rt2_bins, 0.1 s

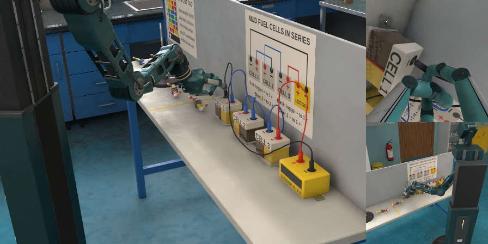R 369 504 114, 79 47 -39, 36 16 92, 15, tips 0 30 106, 7 4 149, -8 4 149. Base. Camera 603 -1206 743, -20 89 -40, 98 19 -7

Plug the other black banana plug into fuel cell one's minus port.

0 128 128 126 128 128 128 236 128 128 128 128 128 128 128 128 128 128 128 128
